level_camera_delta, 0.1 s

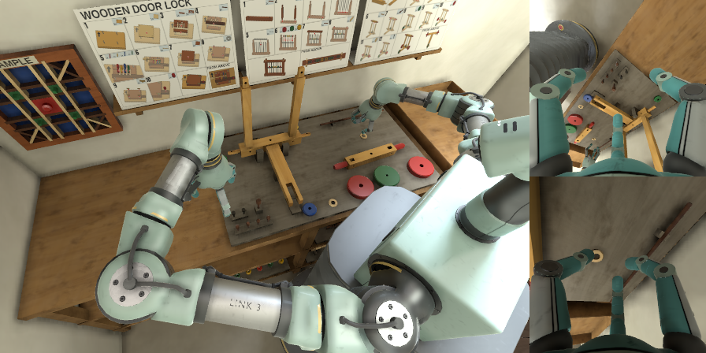R 453 865 892, -6 96 27, -26 -27 93, 43, tips 0 -46 147, 18 11 146, -18 10 145. L -115 611 356, 0 100 0, -100 0 4, 100, tips 0 58 147, 50 -29 147, -50 -29 147. Base. Camera 1780, 1 83 56, 100 -2 0

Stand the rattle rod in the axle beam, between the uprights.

R507504558512499506491t500513499i500500501m500500501 L500500500500500500501t500501500i500500500m500500500 B500500500
